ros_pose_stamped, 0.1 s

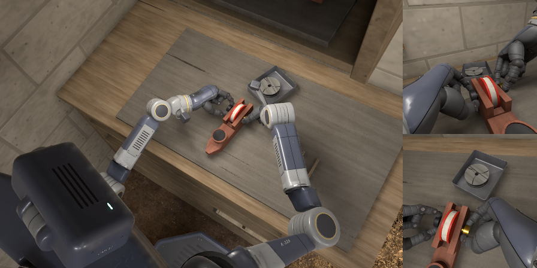R 573 24 62, -33 60 -73, 89 -7 -46, 9, tips 16 29 124, 16 63 125, 6 44 64, -10 41 57, -21 41 52. L 572 103 64, 28 -60 -75, -91 7 -40, 11, tips 16 -29 124, 15 -66 125, 6 -44 63, -10 -41 57, -22 -41 51. Base. Camera 96 -312 1165, 28 35 -89, 56 -82 -14
right_pose: {position: {x: 0.5727, y: 0.0243, z: 0.0622}, orientation: {x: -0.728, y: -0.579, z: -0.060, w: 0.361}}
right_gripper: {position: 0.0095}
right_thumb: {thumb_x: 0.0157, thumb_y: 0.0289, thumb_z: 0.1240}
right_index: {index_x: 0.0156, index_y: 0.0628, index_z: 0.1251}
right_middle: {middle_x: 0.0061, middle_y: 0.0441, middle_z: 0.0639}
right_ring: {ring_x: -0.0102, ring_y: 0.0409, ring_z: 0.0571}
right_little: {little_x: -0.0214, little_y: 0.0408, little_z: 0.0519}
left_pose: {position: {x: 0.5720, y: 0.1031, z: 0.0638}, orientation: {x: 0.588, y: -0.727, z: 0.343, w: 0.085}}
left_gripper: {position: 0.0110}
left_thumb: {thumb_x: 0.0165, thumb_y: -0.0290, thumb_z: 0.1236}
left_index: {index_x: 0.0151, index_y: -0.0659, index_z: 0.1248}
left_middle: {middle_x: 0.0063, middle_y: -0.0442, middle_z: 0.0633}
left_ring: {ring_x: -0.0100, ring_y: -0.0413, ring_z: 0.0568}
left_little: {little_x: -0.0217, little_y: -0.0413, little_z: 0.0512}
base: {forward: 0.0000, left: 0.0000, turn_left: 0.000}

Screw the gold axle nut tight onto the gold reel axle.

right_pose: {position: {x: 0.5721, y: 0.0248, z: 0.0592}, orientation: {x: -0.727, y: -0.533, z: 0.019, w: 0.432}}
right_gripper: {position: 0.0000}
right_thumb: {thumb_x: 0.0160, thumb_y: 0.0364, thumb_z: 0.1221}
right_index: {index_x: 0.0164, index_y: 0.0551, index_z: 0.1230}
right_middle: {middle_x: 0.0061, middle_y: 0.0448, middle_z: 0.0632}
right_ring: {ring_x: -0.0104, ring_y: 0.0412, ring_z: 0.0569}
right_little: {little_x: -0.0211, little_y: 0.0408, little_z: 0.0517}
left_pose: {position: {x: 0.5717, y: 0.1026, z: 0.0607}, orientation: {x: 0.544, y: -0.729, z: 0.415, w: 0.007}}
left_gripper: {position: 0.0000}
left_thumb: {thumb_x: 0.0145, thumb_y: -0.0350, thumb_z: 0.1226}
left_index: {index_x: 0.0161, index_y: -0.0599, index_z: 0.1235}
left_middle: {middle_x: 0.0063, middle_y: -0.0444, middle_z: 0.0631}
left_ring: {ring_x: -0.0100, ring_y: -0.0423, ring_z: 0.0558}
left_little: {little_x: -0.0210, little_y: -0.0406, little_z: 0.0516}
base: {forward: 0.0001, left: 0.0000, turn_left: 0.000}
